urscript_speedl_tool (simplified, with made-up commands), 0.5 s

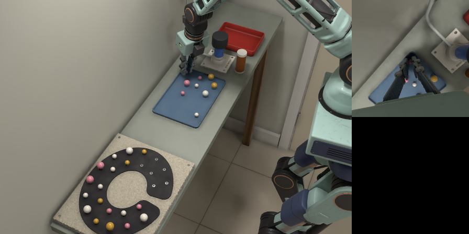R 38 1077 1218, -11 98 18, 85 0 52, 13. Base. Camera 1108, 0 74 67, 100 0 0

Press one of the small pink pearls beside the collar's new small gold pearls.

speedl(in_tool([-0.009, -0.030, -0.078, 0.01, 0.00, -0.06]), a=5)
rq_move(255)
set_base([0.000, 0.000, 0.000])
